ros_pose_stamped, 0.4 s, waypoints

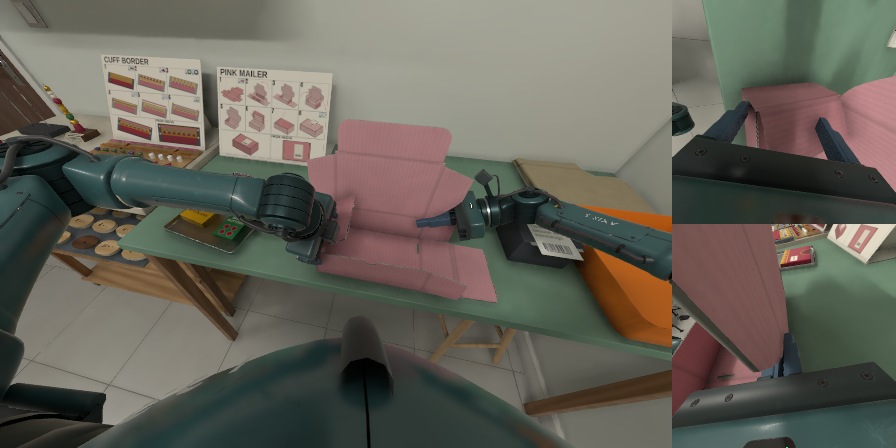R 518 -163 65, 9 92 -39, 100 -8 3, 3. L 425 60 89, 49 -13 -86, 83 -24 51, 94. Base. Head 5 46. Camera 109 8 458, 69 6 -72, 9 -100 0
right_pose: {position: {x: 0.5181, y: -0.1631, z: 0.0647}, orientation: {x: -0.608, y: -0.569, z: -0.415, w: 0.366}}
right_gripper: {position: 0.0030}
left_pose: {position: {x: 0.4250, y: 0.0602, z: 0.0888}, orientation: {x: 0.770, y: 0.581, z: 0.161, w: 0.209}}
left_gripper: {position: 0.0939}
base: {forward: 0.0000, left: 0.0000, turn_left: 0.000}
head: {pan: 0.091, tilt: 0.800}

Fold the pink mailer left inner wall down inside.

right_pose: {position: {x: 0.5155, y: -0.1629, z: 0.0609}, orientation: {x: -0.606, y: -0.575, z: -0.411, w: 0.366}}
right_gripper: {position: 0.0003}
left_pose: {position: {x: 0.4257, y: 0.0536, z: 0.0825}, orientation: {x: 0.852, y: 0.488, z: 0.098, w: 0.162}}
left_gripper: {position: 0.0880}
base: {forward: -0.0001, left: 0.0000, turn_left: 0.000}
